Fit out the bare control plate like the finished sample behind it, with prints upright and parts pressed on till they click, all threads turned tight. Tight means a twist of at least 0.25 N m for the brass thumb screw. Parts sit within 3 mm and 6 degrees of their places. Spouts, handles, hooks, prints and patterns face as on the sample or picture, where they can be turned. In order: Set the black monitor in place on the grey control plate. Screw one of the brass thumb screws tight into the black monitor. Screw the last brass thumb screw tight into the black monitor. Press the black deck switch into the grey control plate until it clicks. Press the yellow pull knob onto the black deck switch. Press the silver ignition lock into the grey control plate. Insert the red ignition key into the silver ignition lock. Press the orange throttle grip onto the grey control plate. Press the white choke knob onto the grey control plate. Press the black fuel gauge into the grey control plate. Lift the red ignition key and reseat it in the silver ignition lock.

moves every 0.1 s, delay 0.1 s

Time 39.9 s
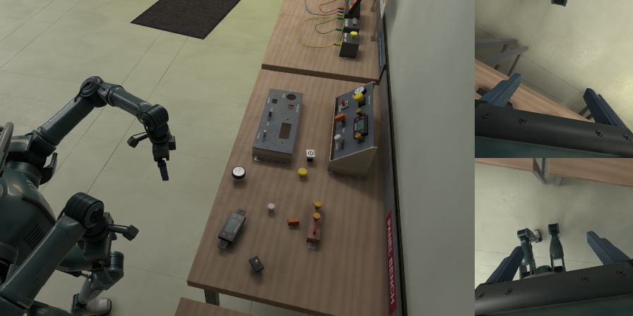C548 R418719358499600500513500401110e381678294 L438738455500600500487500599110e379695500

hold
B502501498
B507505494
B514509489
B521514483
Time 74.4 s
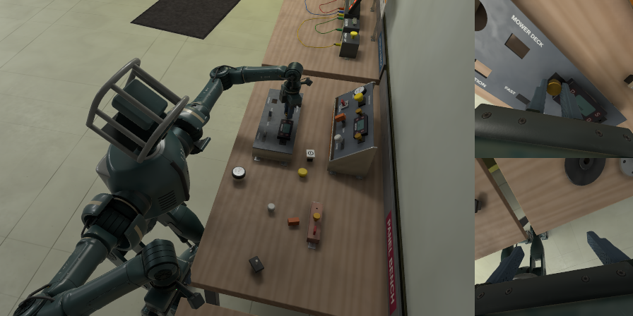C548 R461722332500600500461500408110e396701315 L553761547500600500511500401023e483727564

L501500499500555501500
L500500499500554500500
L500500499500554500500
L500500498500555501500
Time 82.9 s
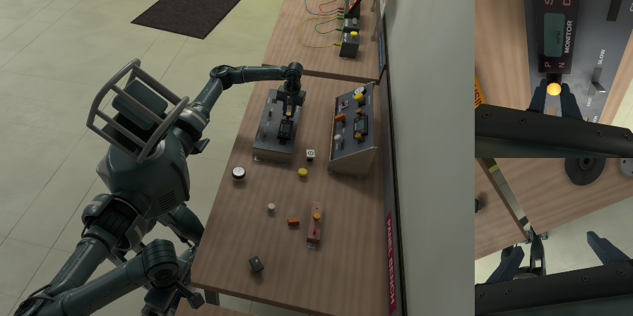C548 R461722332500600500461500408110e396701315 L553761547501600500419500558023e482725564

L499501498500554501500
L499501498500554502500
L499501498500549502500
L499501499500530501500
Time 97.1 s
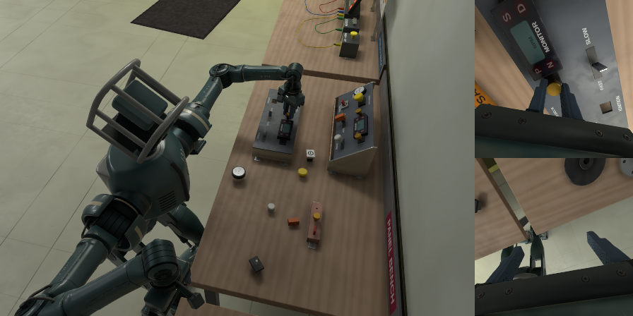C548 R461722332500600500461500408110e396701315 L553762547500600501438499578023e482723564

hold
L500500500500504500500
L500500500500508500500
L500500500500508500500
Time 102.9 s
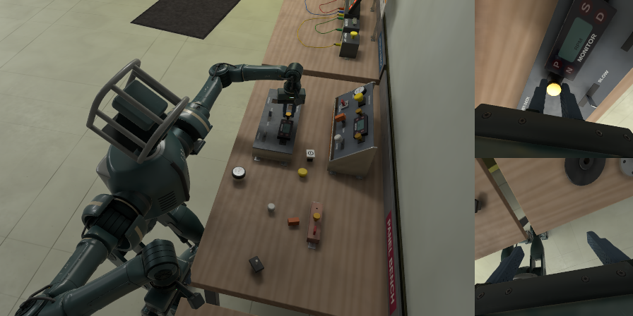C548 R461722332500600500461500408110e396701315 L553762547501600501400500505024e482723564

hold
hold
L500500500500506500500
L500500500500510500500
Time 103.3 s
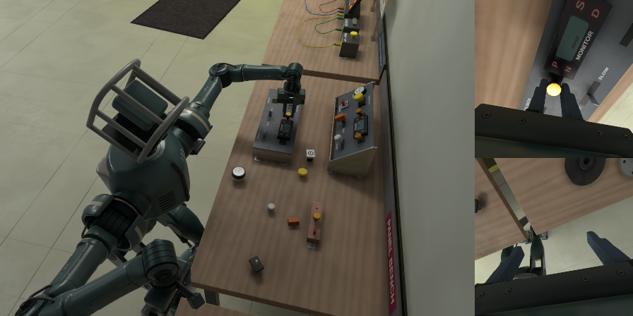C548 R461722332500600500461500408110e396701315 L553762547501600501401500511024e482723564

L500500500500507500500
L500500500500503500500
hold
hold
L500500500500501500510
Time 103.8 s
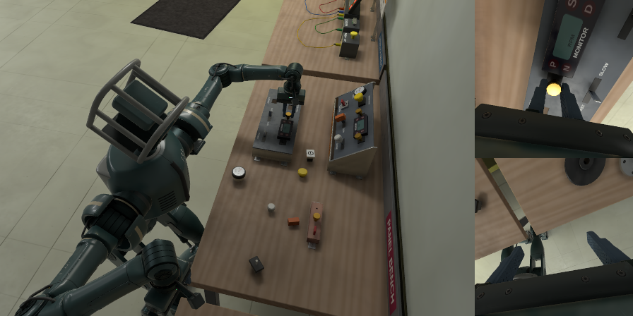C548 R461722332500600500461500408110e396701315 L553762547501600501401500517023e482723564

L500500500500500500508
L500500500500500500500
hold
L500500500500489500500
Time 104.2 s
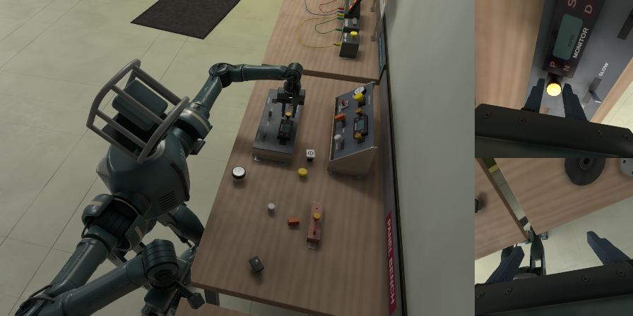C548 R461722332500600500461500408110e396701315 L553762547501600501401500517031e482723564

L500500500500468500500
L500500500500453500500
L500500500500448500500
L500500500500448499500
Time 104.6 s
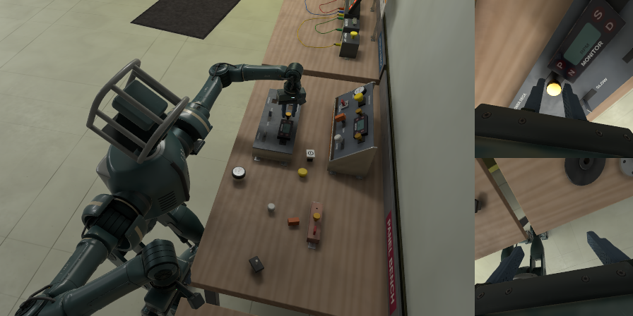C548 R461722332500600500461500408110e396701315 L553762547500600501406500467031e482723564

L500500500500447499500
L500500500500447499500
L500500500500447500500
L500500500500460500500e502503500
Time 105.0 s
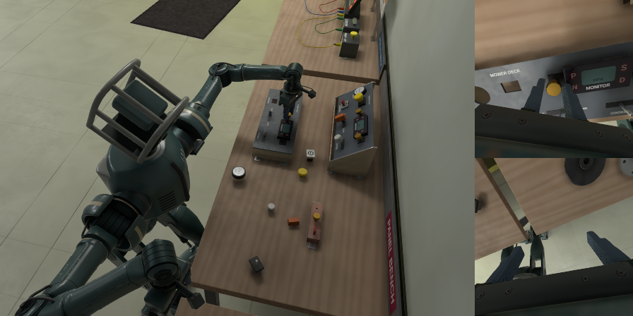C548 R461722332500600500461500408110e396701315 L553762547501600501457501410031e482722564

L500500500500480500500
hold
hold
L500500500500501500468
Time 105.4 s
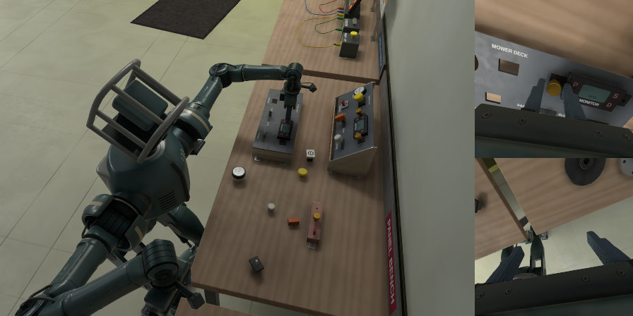C548 R461722332500600500461500408110e396701315 L553762547500600501483501401031e482723564

hold
hold
hold
L500500500500502500500
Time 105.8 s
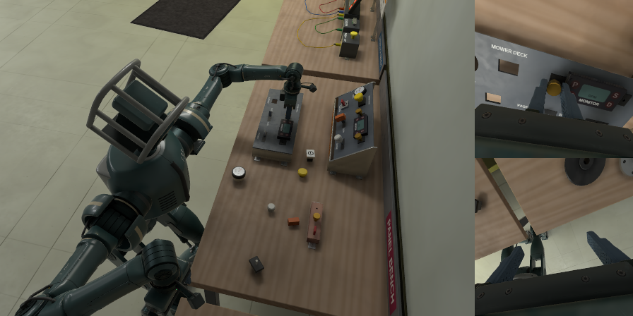C548 R461722332500600500461500408110e396701315 L553762547500600501483501402024e482723564

L500500500500512500500
L500500500500521500500
L500500500500520500500
L500500500500514500500
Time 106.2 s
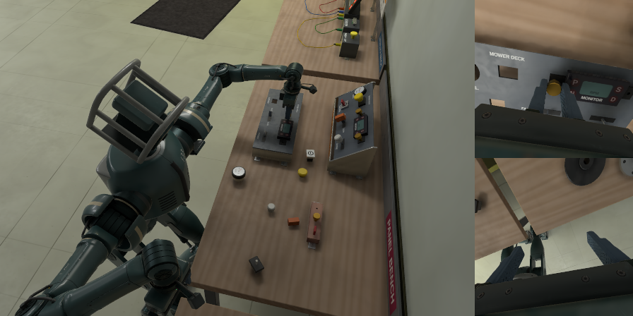C548 R461722332500600500461500408110e396701315 L553762547500600500464501407023e482723564

L500500500500511500500
L500500500500510500500
L500500500500500500500
hold
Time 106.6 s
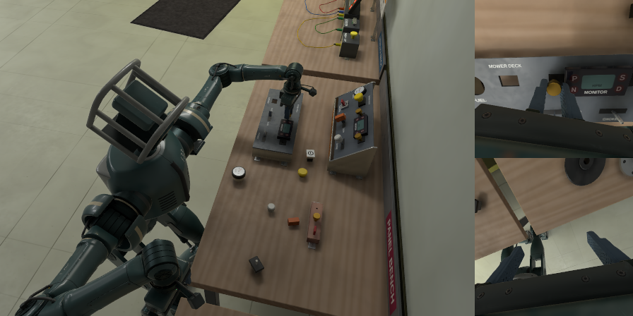C548 R461722332500600500461500408110e396701315 L553762547500600500452501413023e482723564

hold
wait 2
L500500500500500500500
L500500500500504500500
L500500500500508500500
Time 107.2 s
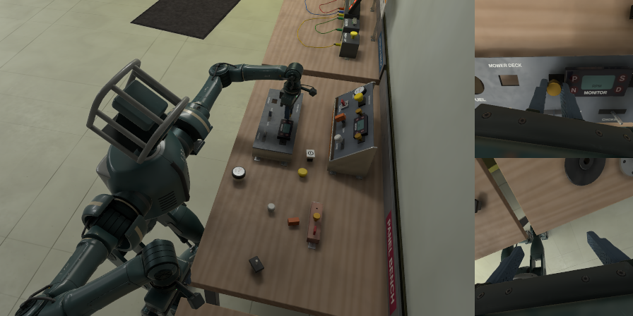C548 R461722332500600500461500408110e396701315 L553762547500600500454500411023e482723564

L500500500500508500500
hold
hold
L500500500500506500500
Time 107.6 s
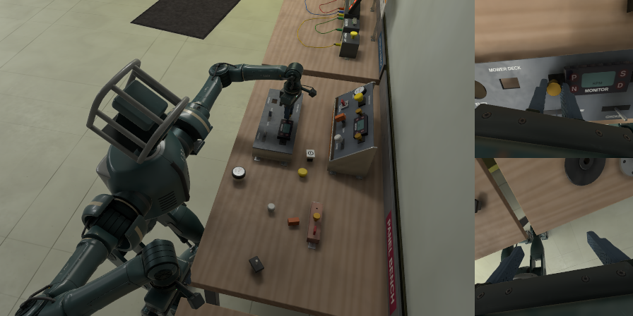C548 R461722332500600500461500408110e396701315 L553762547500600500448500415023e482723564

L500500500500510500500
hold
L500500500500503500500
hold
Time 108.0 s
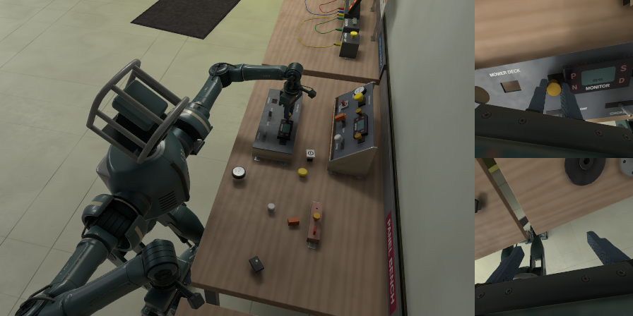C548 R461722332500600500461500408110e396701315 L553762547500600500441500419023e482723564

hold
L500500500500506500500
L500500500500510500500
L500500500500507500500
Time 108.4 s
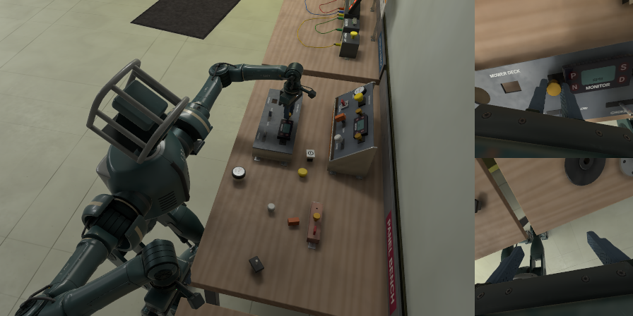C548 R461722332500600500461500408110e396701315 L553762547500600500436500423024e482723564

L500500500500503500500
hold
hold
L500500500500501500510
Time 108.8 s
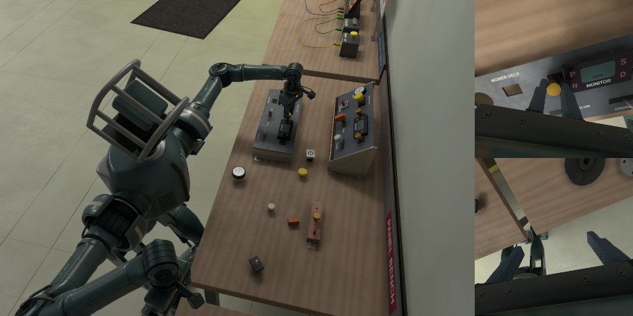C548 R461722332500600500461500408110e396701315 L553762547500600500433500425023e482722564

L500500500500501500508
hold
hold
L500500500500488500500
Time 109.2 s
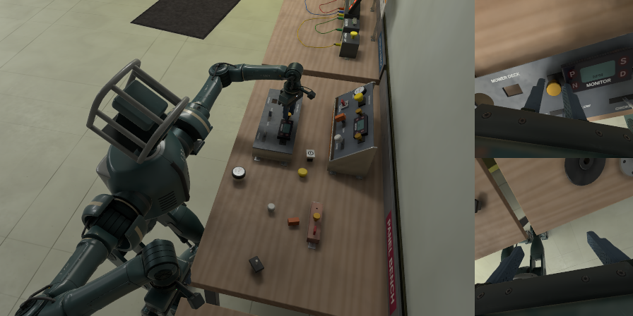C548 R461722332500600500461500408110e396701315 L553762547500600500433500426031e482722564

L500500500500467500500
L500500500500452500500
L500500500500448500500
L500500500500448500500
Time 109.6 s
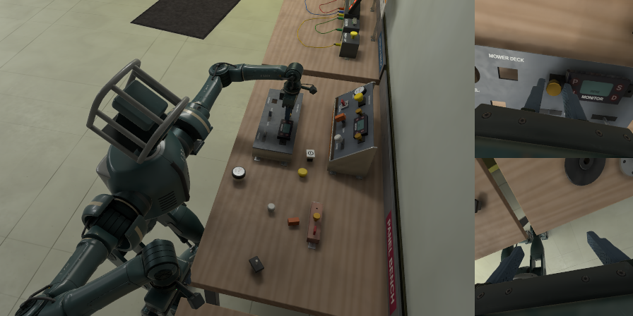C548 R461722332500600500461500408110e396701315 L553762547500600500488500401031e482722564

L500500500500448500500
L500500500500447500500
L500500500501447499500
L500500500501459499500e500504501
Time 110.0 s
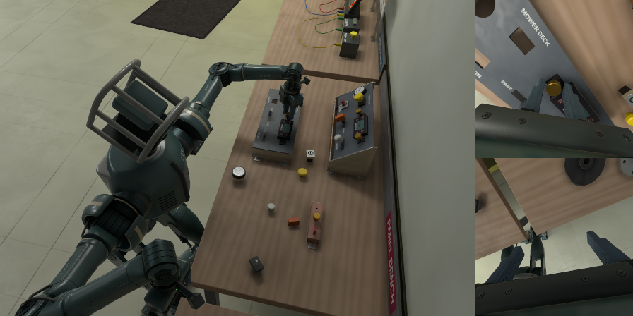C548 R461722332500600500461500408110e396701315 L553762547500600501562500421031e481722564

L500500500500481500500
hold
hold
L500500500500500500500
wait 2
L500500500500500500468
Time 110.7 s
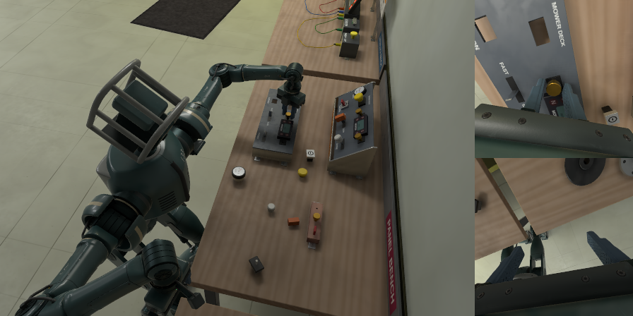C548 R461722332500600500461500408110e396702315 L553762547500600500574500433031e482723564

hold
hold
hold
L500500500500507500500
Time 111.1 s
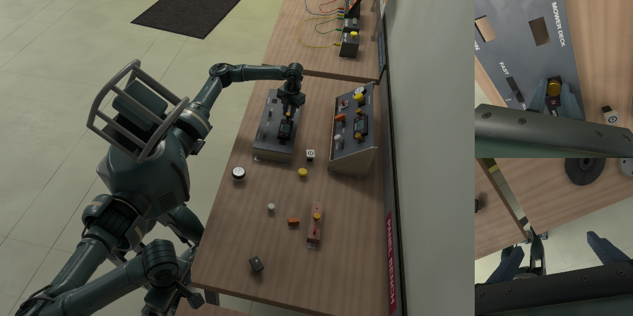C548 R461722332500600500461500408110e396702315 L553762547500600500574500433023e482723564

L500500500500519500500
L500500500500527500500
L500500500500529500500
L500500500500525500500
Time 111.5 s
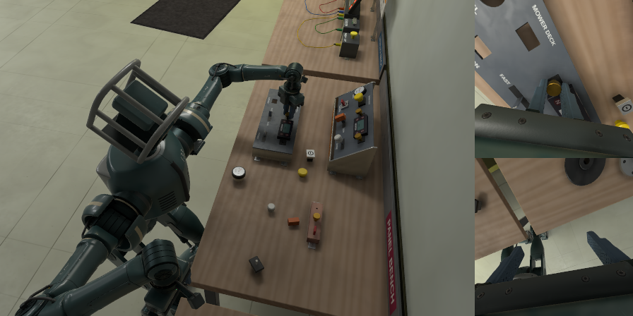C548 R461722332500600500461500408110e396702315 L553762547501600500548500412024e482723564

L500500500500519500500
L500500500500491500500
hold
hold
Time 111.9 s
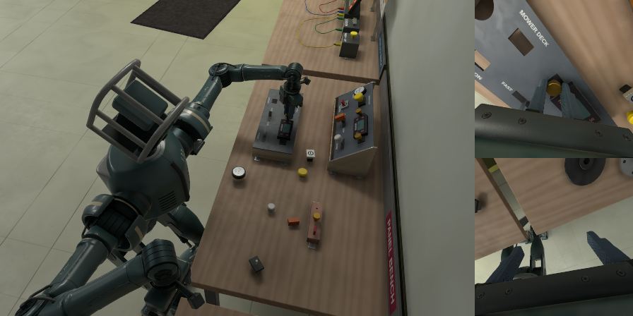C548 R461722332500600500461500408110e396702315 L553762547501600500547500412023e482723564

L500500500500500500500
hold
L500500500500503500500
L500500500500507500500
L500500500500509500500
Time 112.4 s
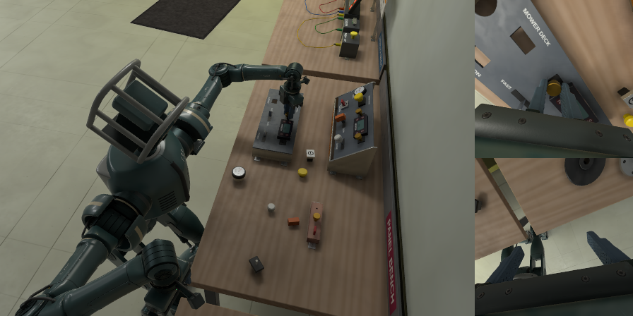C548 R461722332500600500461500408110e396702315 L553762547501600500544500410023e482723564

hold
hold
L500500500500506500500
L500500500500510500500
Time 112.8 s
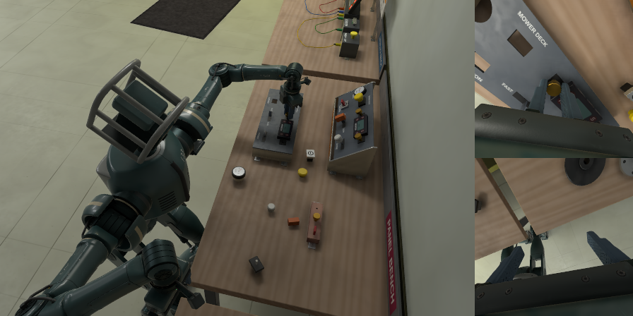C548 R461722332500600500461500408110e396702315 L553762547501600500538500407024e481722564

hold
L500500500500503500500
hold
hold
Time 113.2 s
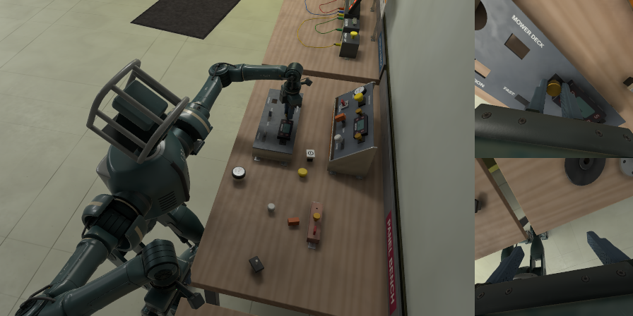C548 R461722332500600500461500408110e396702315 L553762547501600500532500405023e481722564

L500500500500505500500
L500500500500509500500
L500500500500507500500
hold
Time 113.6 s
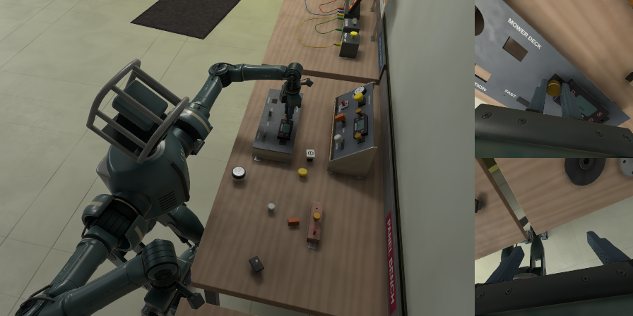C548 R461722332500600500461500408110e396702315 L553762547501600500524500403023e481722564

hold
L500500500500501500512
hold
hold
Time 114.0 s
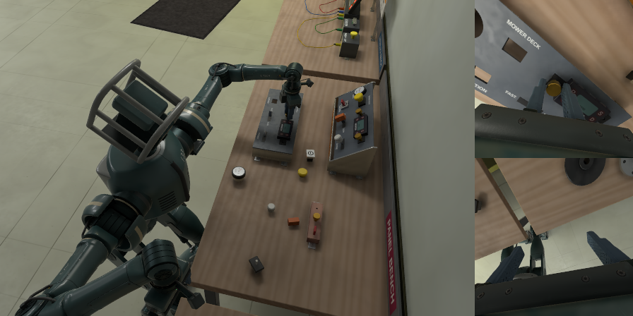C548 R461722332500600500461500408110e396702315 L553762547501600500523500403036e481722564

hold
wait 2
L500492500
L500484498500500500507
L501479489500499500500
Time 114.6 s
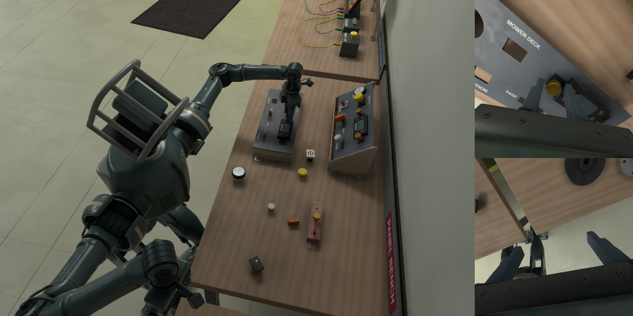C548 R461722332500600500461500408110e396702315 L553759547501600500523500403035e482723564

L502479478500498500500
L504487463500496500500
L505496451500496501500
L506501446500496501500
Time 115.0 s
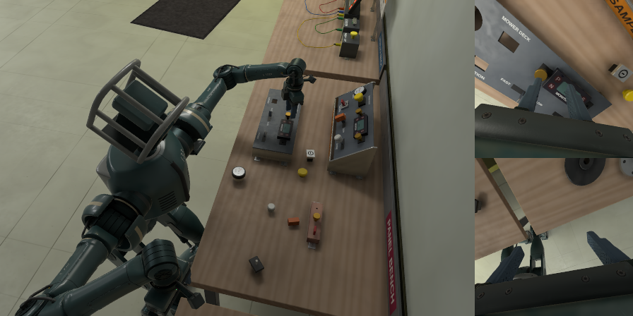C548 R461722332500600500461500408110e396702315 L554752535501600500527500404042e491726560

L506503446500495500500
L505504446500495500500
L505504446500496500500e530509478
L506503447500496500500e530505475
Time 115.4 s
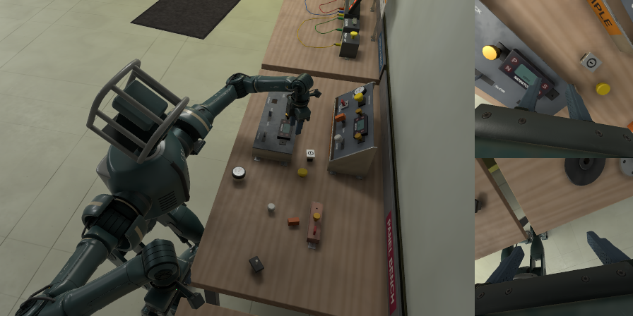C548 R461722332500600500461500408110e396701315 L557754512500600500533500406042e504731552

L506503447500495500500e530503472
L505504446499495500500e528499471
L505504445499496500500e526495470
L505503447500496500500e524489470
